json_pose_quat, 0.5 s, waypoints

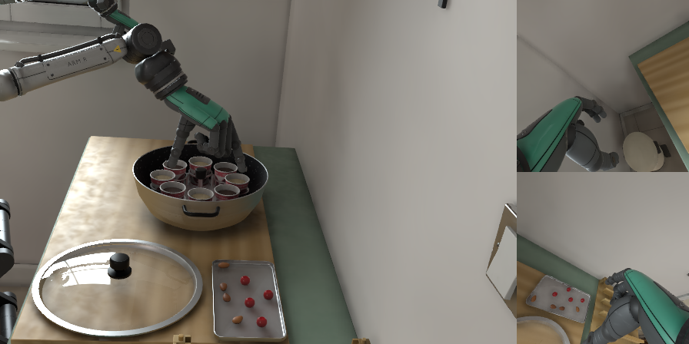R 461 -491 291, 3 -7 -100, 89 -44 6, 72, tips 15 -12 123, 15 105 124, 6 44 74, -10 40 66, -22 39 59. L 504 415 215, 0 0 -100, -100 1 0, 62, tips 15 -8 125, 24 -86 126, 7 -85 125, -10 -41 66, -21 -39 59. Base. Camera 147 -1441 744, 36 83 -42, 93 -35 9
{"right": {"position": [0.461, -0.491, 0.291], "rotation": [0.036, 0.849, 0.526, -0.005], "gripper": 0.072, "thumb": [0.015, -0.012, 0.123], "index": [0.015, 0.105, 0.124], "middle": [0.006, 0.044, 0.074], "ring": [-0.010, 0.040, 0.066], "little": [-0.022, 0.039, 0.059]}, "left": {"position": [0.504, 0.415, 0.215], "rotation": [0.000, 0.705, -0.710, 0.000], "gripper": 0.062, "thumb": [0.015, -0.008, 0.125], "index": [0.024, -0.086, 0.126], "middle": [0.007, -0.085, 0.125], "ring": [-0.010, -0.041, 0.066], "little": [-0.021, -0.039, 0.059]}, "base": [0.000, 0.000, 0.000]}

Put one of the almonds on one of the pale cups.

{"right": {"position": [0.444, -0.564, 0.262], "rotation": [0.071, 0.916, 0.395, 0.008], "index": [0.015, 0.106, 0.124], "ring": [-0.010, 0.041, 0.066], "little": [-0.021, 0.039, 0.059]}, "left": {"gripper": 0.063, "thumb": [0.015, -0.009, 0.125], "middle": [0.007, -0.084, 0.126], "ring": [-0.010, -0.041, 0.065], "little": [-0.022, -0.039, 0.059]}}
